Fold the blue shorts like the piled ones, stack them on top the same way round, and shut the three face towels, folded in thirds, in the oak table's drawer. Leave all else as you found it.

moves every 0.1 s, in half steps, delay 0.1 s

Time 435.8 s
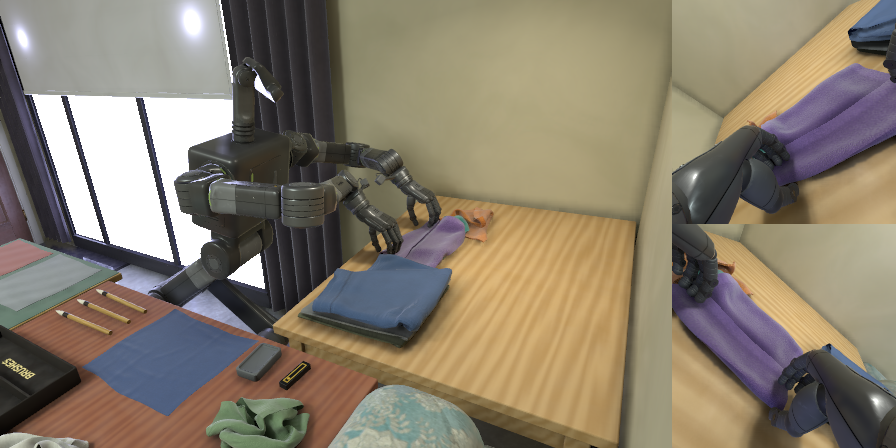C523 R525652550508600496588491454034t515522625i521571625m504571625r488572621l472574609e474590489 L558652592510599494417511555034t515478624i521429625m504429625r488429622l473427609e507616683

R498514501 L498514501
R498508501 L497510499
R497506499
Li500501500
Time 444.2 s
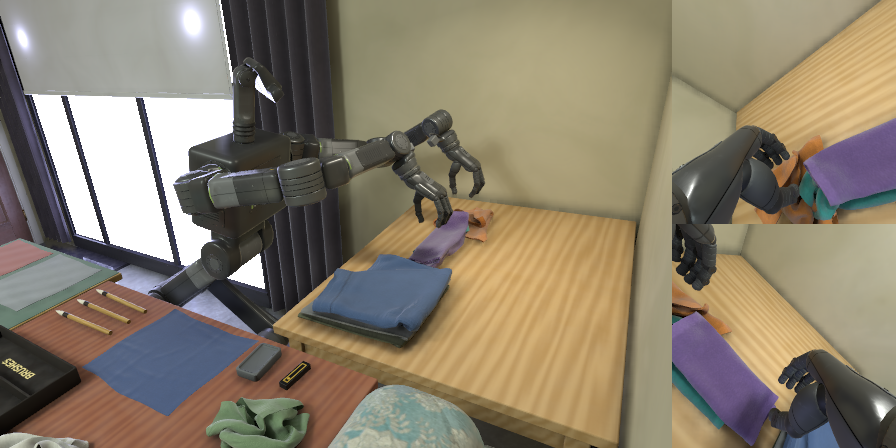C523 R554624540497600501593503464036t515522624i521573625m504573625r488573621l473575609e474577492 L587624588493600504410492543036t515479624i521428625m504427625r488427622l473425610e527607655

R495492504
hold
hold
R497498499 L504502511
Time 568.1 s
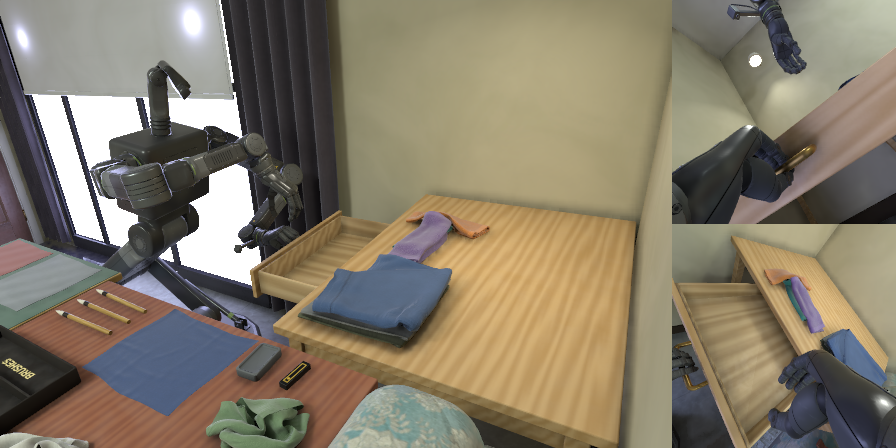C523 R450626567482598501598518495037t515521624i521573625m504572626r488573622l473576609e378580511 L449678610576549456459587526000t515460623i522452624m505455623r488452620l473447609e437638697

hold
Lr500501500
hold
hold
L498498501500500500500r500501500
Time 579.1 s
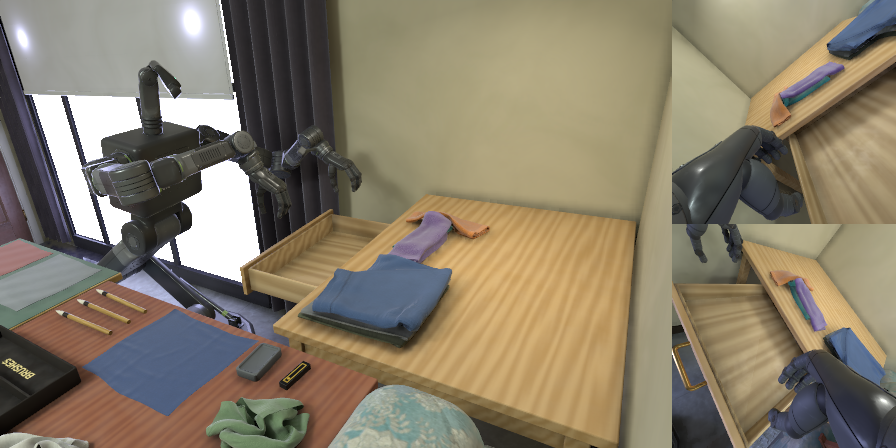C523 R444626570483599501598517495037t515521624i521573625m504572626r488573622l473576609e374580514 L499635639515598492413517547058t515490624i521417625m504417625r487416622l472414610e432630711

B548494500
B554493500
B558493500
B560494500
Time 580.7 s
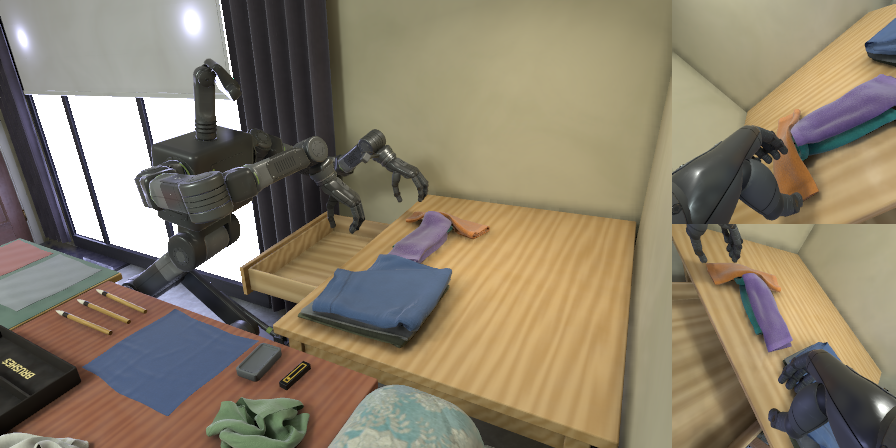C523 R495625539483599501598517495037t515521624i521573625m504572626r488573622l473576609e424580482 L549635608515598492413517547058t515490624i521417625m504417625r487416622l472414610e483630680

hold
hold
hold
hold
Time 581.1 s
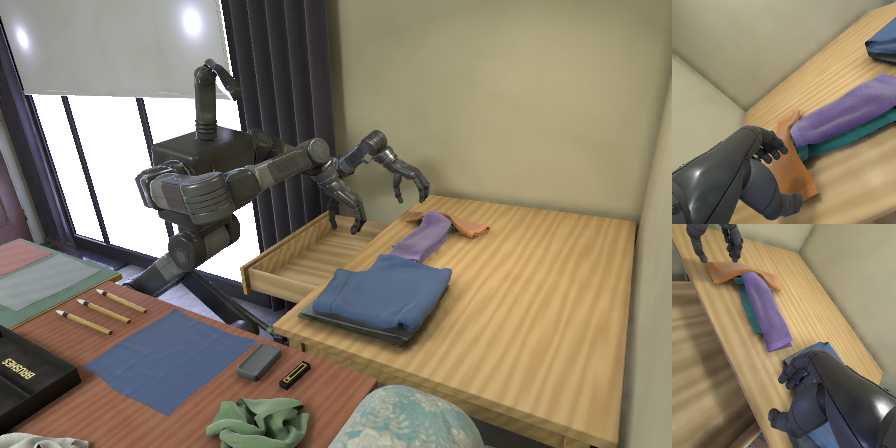C523 R495626538482598501598518495037t515521624i521573625m504572626r488573622l473576609e424580482 L550636607515599492413517547058t515490624i521417625m504417625r487416622l472414610e483630680

hold
hold
R511504506499502496500t500497500i500503500m500504500r500503500l500503500 L498500501
R524510517500504494500 L499502503500502500500t500499500i500501500m500501500r500501500l500501500
R541518529498506490500t500496500i500504500m500505500r500504500l500504500 L500506506
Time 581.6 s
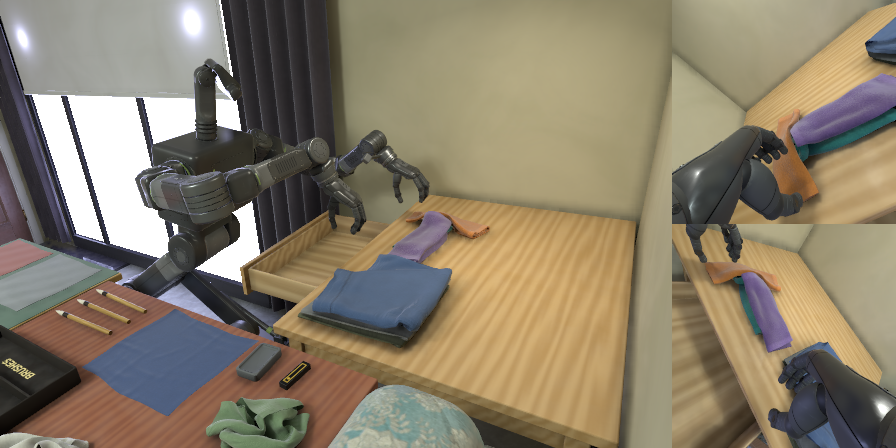C523 R496626538483599501598517495038t515520624i521573625m504573626r488574622l473576609e424580482 L550636607515599492413517547058t515490624i521417625m504417625r487416622l472414610e483630680

R554522533499510486500t500498500i500502500m500502500l500502500 L503510507501504502500
R560524539498510484500t500496500i500504500m500504500r500504500l500504500 L503512507
R560524539498510484500t500498500i500502500m500502500r500502500l500502500 L502512506501504502500t500499500r500501500l500501500
R560524539498510484500t500495500i500505500m500505500r500505500l500504500 L500510506500504500500i500501500m500501500
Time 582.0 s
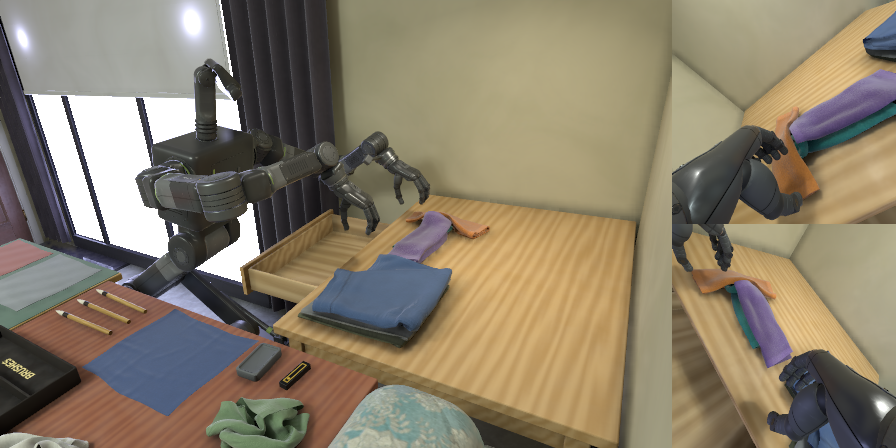C523 R506631545491600500599509489046t515516624i521578625m504578626r488578622l472580610e431583489 L551638609514599492414516549056t515489624i521418625m504418626r487417622l472415610e482630681

R559524537498510484500t500498500i500502500m500502500r500502500l500502500 L500510506500504500500i499500500r500502500
R559526537498510484500t500495500i500505500m500505500r500505500l500504500 L503510507502504499500t500495500i500503500m500502500
R560524539498510484500t500498500i500502500m500501500r500502500l500502500 L503510507t500498500i500502500
R560526539498510484500t500494500i500505500m500505500r500505500l501502500 L503512507501504502500t500495500i500503500m500502500l500501500
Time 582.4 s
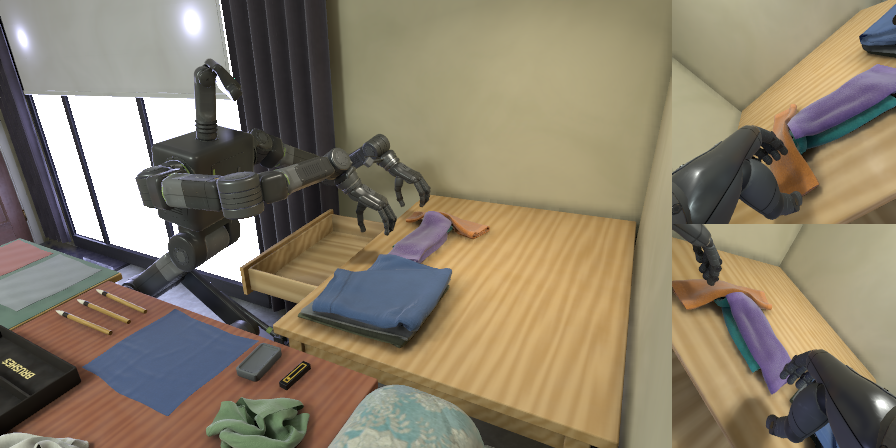C523 R519636552501600499599499483055t515512624i521582625m504582626r488582622l472585610e439586498 L551641610513599492415516551054t515487624i521418625m504419626r487419622l473416610e481631682

R558524540498510484500t500498500i500502500m500502500r500502500l500501500 L501512508501504502500t500499500i500501500m500501500r500501500
R558524538497510482500t500494500i500505500m500505500r500505500l500505499 L503510507501504502500t500501500l500501500
R558524538498510484500t500498500i500502500m500502500r500502500l500503499e531534569 L502510506l500501500
R549520532497508486500t500495500i500504500m500504500r500504500l500504499e524534562 L501508504500504500500
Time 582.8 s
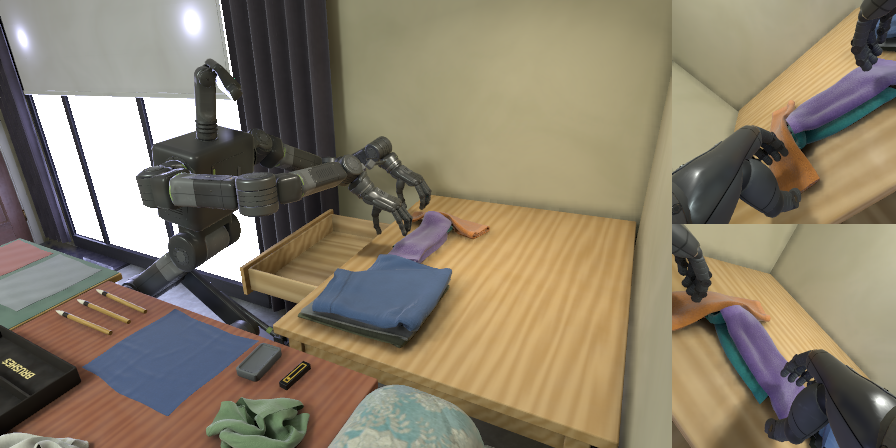C523 R531641559511599497596489476063t515508624i521586625m504586626r488587622l472588609e446590510 L552644612512599492417514553049t515484624i521421625m504420626r487419622l473417610e480631683

R537514524498506490500 L499506503
R520506514499504492500
L498498501
hold
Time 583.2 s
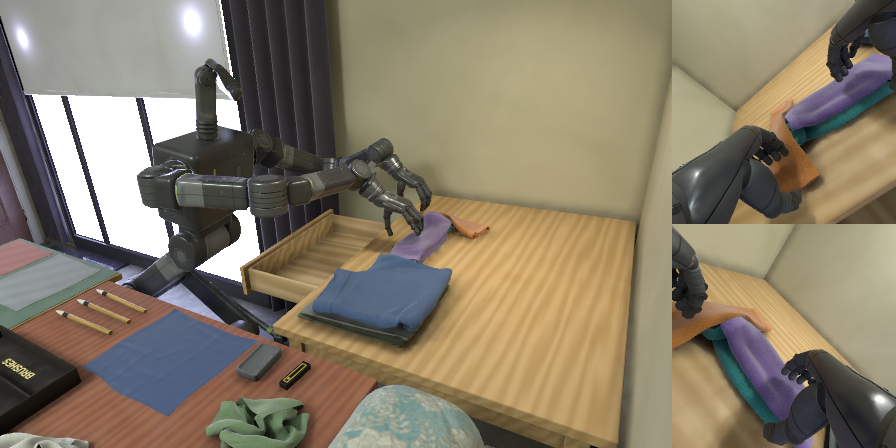C523 R540644565518598495594482472072t515503624i521590625m504590626r488590622l472592608e449594519 L553645613512599492418514555050t515486624i521421625m504420626r487420622l473418610e480631684

hold
hold
R497504499 L497504499
R497510499 L497510499
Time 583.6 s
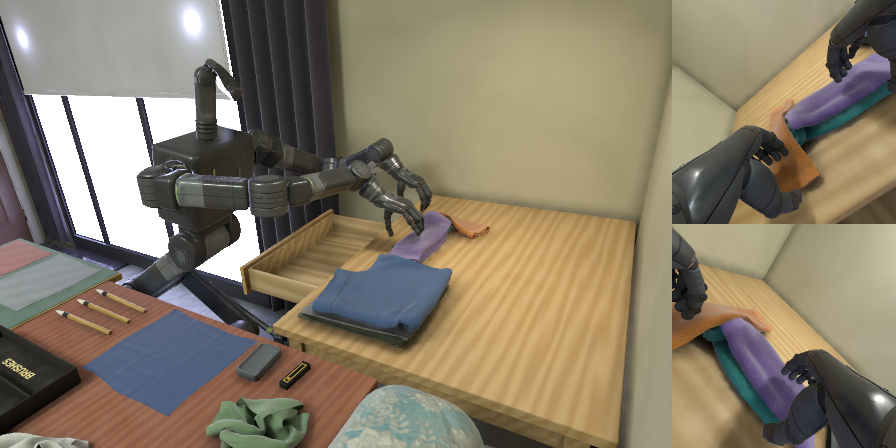C523 R540645565518598495594481472072t515503624i521590625m504590626r488590622l472592608e449595519 L553645613512599492418514555050t515486624i521421625m504420626r487420622l473418610e479631684

R497518499 L497518499
R497522499 L497522499
R497524499 L497524499
R497524499 L497524499
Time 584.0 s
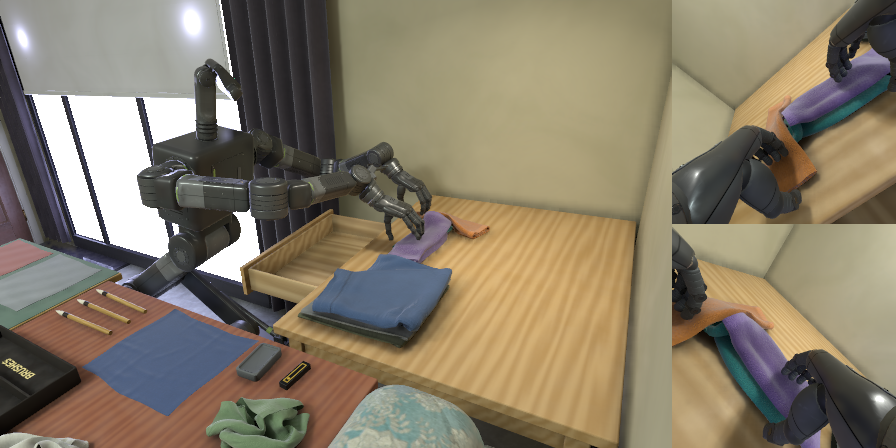C523 R540649564518598495594481472072t515503624i521590625m504590626r488590622l472592608e449597520 L553650613512599492417514555050t515486624i521421625m504420626r487420622l473418610e478633685

R497520499 L497522499
R497516499 L497516499
R497510499 L497508499
Lm500501500
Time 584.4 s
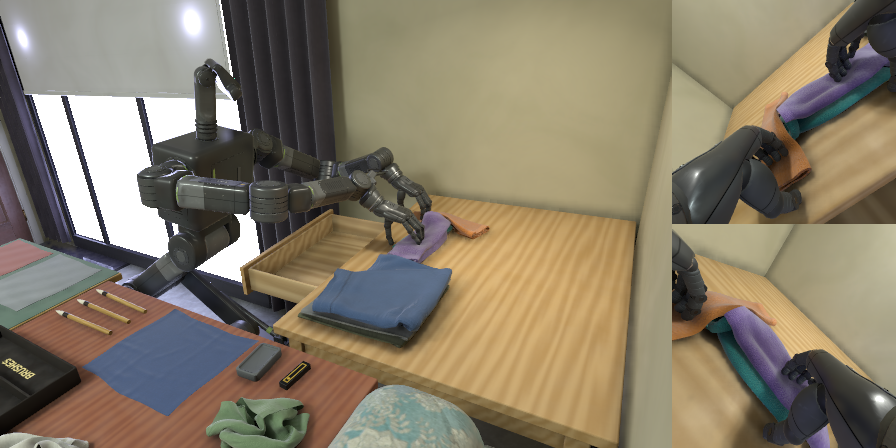C523 R540652565519598495594480472072t515503624i521590625m504590625r488591622l472592608e449598520 L553653613512599492418515555051t515486624i521420625m504420626r487420622l473418610e477634685

Ri499500500
Rr500500499
hold
Rt501502500i500498500r500495500l500496501 Lt500497500i500502500r500505500l500504500
R497506499500500500500t501509501i500494501m500498500r500494500l500494501 Lt500492499i500504499m500503499r500506500l500506500
Rt501520499i500489500m500494499 L497504499500500500500t501483498i500509499m500505499
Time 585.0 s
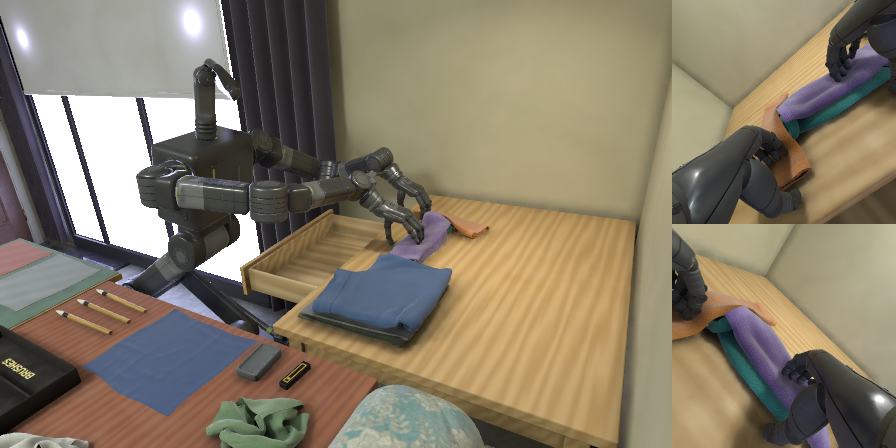C523 R540652565519598495594480472072t515504624i521590625m504590625r488589621l473589609e449599520 L553653613512599492418515555050t515485624i521421625m504420625r487422622l473420610e477634685

R499506498499500498500t502533495i500482499m500491499r500496500 Lt502474495i500514498m500508499r500503500l500503500
Rt502531493i500480498m500489499r500495500l500497500 L498502501499500498500t502479495i500513498m500508499r500504500l500503500
R496504500499500498500t499487501i500501500m500498501r500499500l500501500 Lt501491498i500509499m500508500r500506500l500506500
Ri500505500m500499501r500498500l500499500 L498500501499500498500t500500501i500503500m500504500l500504500
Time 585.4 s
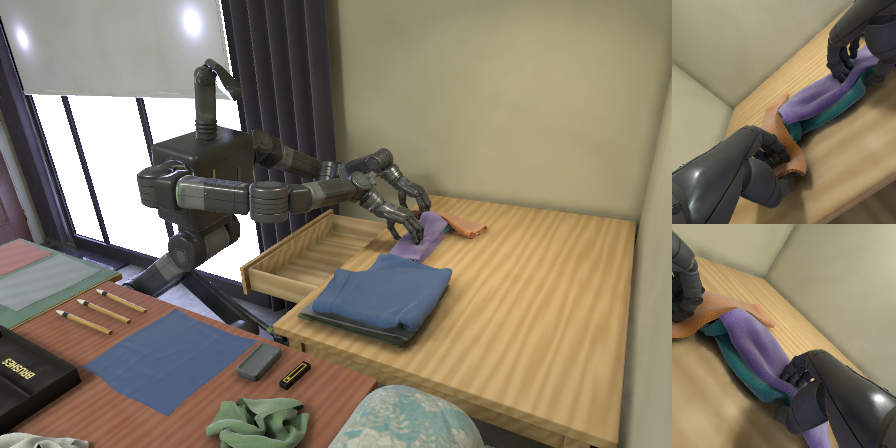C523 R541652564521598494594478472028t517536620i521576625m504581624r488583621l473585609e449599520 L553654612513599491418516555014t517460620i521434624m504428624r487428622l473426610e477634685

R496506500499500498500t498474503i500507500r500499501e498514501 L497500499t499510503i500498501m500501500r500500499l500500499
Rt500494500i500502500m500496501r500496501l500497500e498518501 Lt498516504i500494502m500499501r500497500l500497500
R499506498499500498500i500501501r500496500 L497502499499500498500t498516503i500493501m500498501r500497500l500497500
R497506499499500498500t500503500i500498500m500496500r500496500l500497500 Lt499509502i500495501m500500501r500499500l500499500
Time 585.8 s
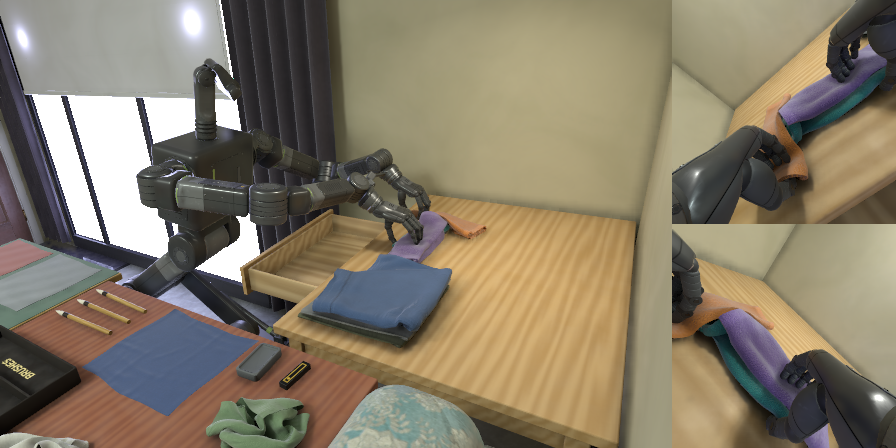C523 R541652564523597493593476473055t515512624i521581625m504582626r488582622l473583609e449600520 L553653612514599491418517554026t515472623i521432625m504429625r487429622l473426609e476634685

R497506499499500496500t501509499i500496500m500498499r500495500l500495500 L499502498499500498500i500496501
Rt502521497i500491499m500495499 L499502498499500498500t500499500i500499500r500504500l500504500
R499506498500500496500t503533492i500483497m501491498r500496500l500496500 Lt500494499i500503500m500501500r500506500l500506500
R497504499500500496500t502530491i500481496m501489498r500494500l500496500 L500504500499500498500t501486497i500507499m500503499
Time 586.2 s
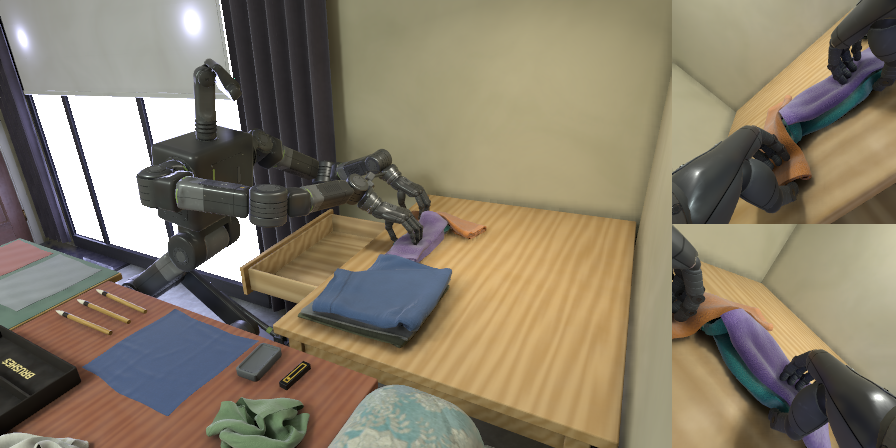C523 R541652564526596492592473473029t517532621i521574625m504577624r488577622l473578609e449601519 L553653612516598490418519554030t515474624i521430625m504428625r487431622l473429609e476635686

R497506499500500496500i500483497m500489499r500492500l500494500 L499502498497500497500t502479494i500511497m500506498
R495504498499500498500t498480506i500505502m500499502r500497500l500498500 Lt503474490i500515496m501508498r500502500l500502500
R495506498t497477506i500503501 L496500500499500496500t502483494i500511497r500502500l500503500
R497506497t497480505i500502501m500498501r500498499l500499500 L498500501499500496500t501489496m500506499r500502500
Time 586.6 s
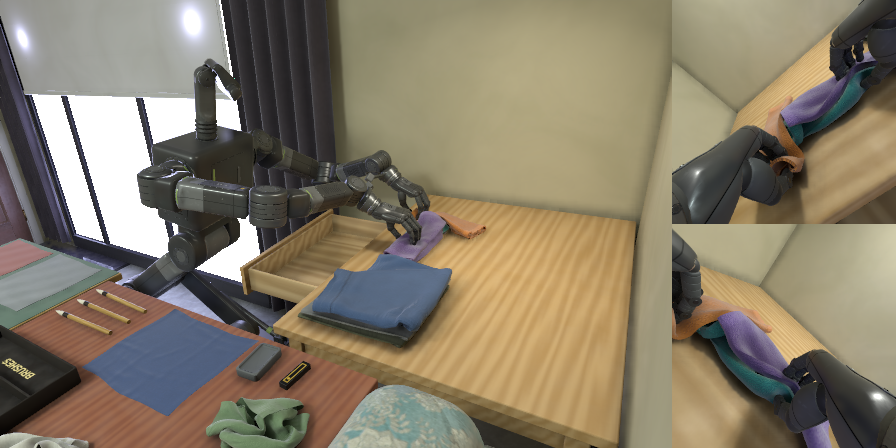C523 R541652564529595492592470473030t516527624i521571625m504573625r488573622l473574609e449601519 L554653612518598488419522554005t517456619i521438624m504434624r487435621l473433609e475635686

Ri500500501r500497499l500499500 L497502499499500496500t500493497i499508498r500503500l500503500
R501508497t500501500m500499500r500495500l500496500 L499502498497500497500t500493498r500503500l500503500
Rt501511498i500498499m500498499r500494500l500495500 L499500498497500497500t500496499i499506499m500504500r500503500
Rt502522495i500492498m500495499 L500500500498500494500t500494498i500507498l500502500
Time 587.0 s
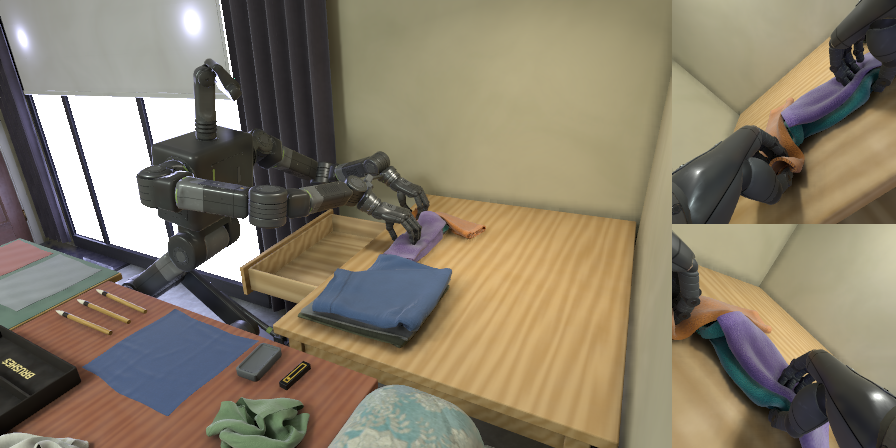C523 R541652564529595492592470473031t515524624i521569625m504571625r488570622l472570609e449602519 L554654612521597486419525553005t517456620i521438624m504435624r487438622l473437609e474636687

R499510496t503533488i500485496m500492498 L498500501498500494500i500508498m500504499r500502500l500502500
Rt503529489i499484496m500491498r500496500l500498500 L497502499498500494500t501490496i500509497m500505498r500502500
Rt499497501i500498500m500499500r500496500l500498500
Rt500510497i500490498m500495499r500495499l500498500
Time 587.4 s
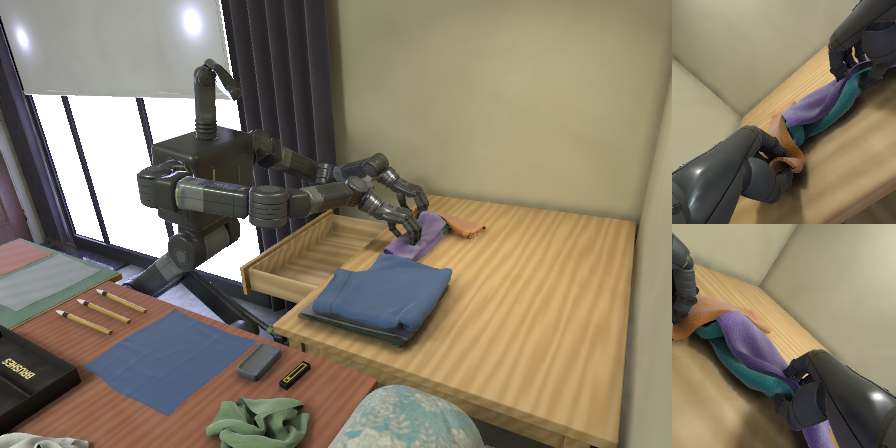C523 R542652564529595492591470473014t517539621i521567625m504569625r487568622l472567609e449602519 L554654612524596484420529553004t517456621i521439625m504436624r487440622l473439609e472637688

R497510497t499501500i500495499m500498500 Lt500491497m501505499
Rt500514495i500490497m500495498r500496499 Lt501483492i499513495m501507498r500502500l500501500
Rt499503500i500495499m500498500 Lt502482492i499514495
R497512497t501518492i499487496m500494498 Lt501483492m500507498
Rt503531483i499479493m501490497 L499500498500500500500t501484493
Rt504532482i499478492m501489496l500499500 Lt501486494i500513496r500502500l499501500
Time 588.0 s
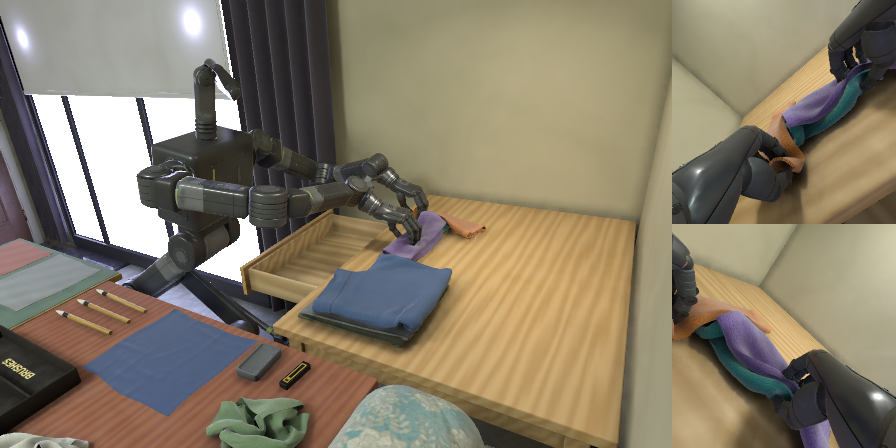C523 R542652564529595492592470473014t517539622i521567625m504569624r487567622l472566609e449602519 L554654612525596484420529553003t517455621i521439625m504437624r487441622l473440609e472637688

Rt504529483r500496499 Lt501488494i500512496
Rt499501500i500495499m500498500r501497499 Lt500490496i500511497l500502500
Rt501515494i500487497m500494499r501495498 Lt500492497i499509497m500505499
Rt499502500i500496499m500499500r500497499 Lt500494498i499508498m500504499r500502499
Rt501516494i500489497m500495499r500496499 Lt500495499i500507498
Rt502524489i499483495m500492498r500495499 Lt499497499i500506498
L498502501t499498499m500503499
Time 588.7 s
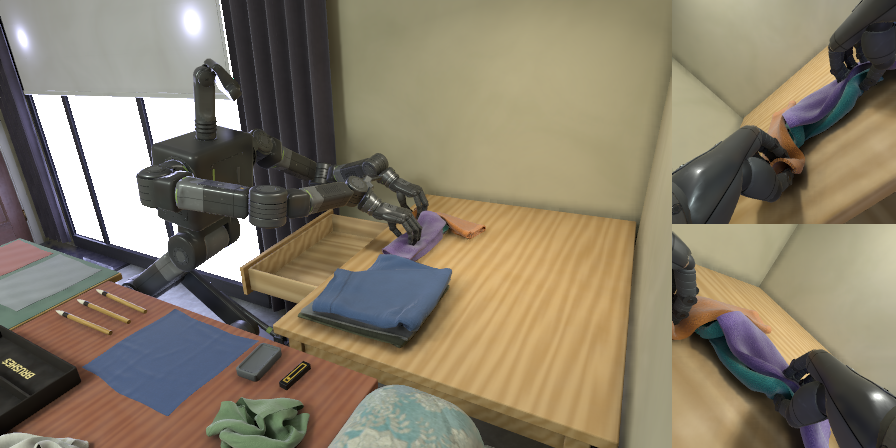C523 R542652564529595492592470474012t517541622i521567625m504568625r487567622l472565609e449602519 L554653612525596484421530553004t517457622i521440625m504438625r487443622l473442609e472637688

Rt502522489i500484495 Lt499500500i500504499
Rt499494502i501499500m500500501r500499500 Lt499500500i500503499
Rt500505498i500493498m500497499r500498499 Lm500502500
Rt501515494i500488497m500494499r501496499
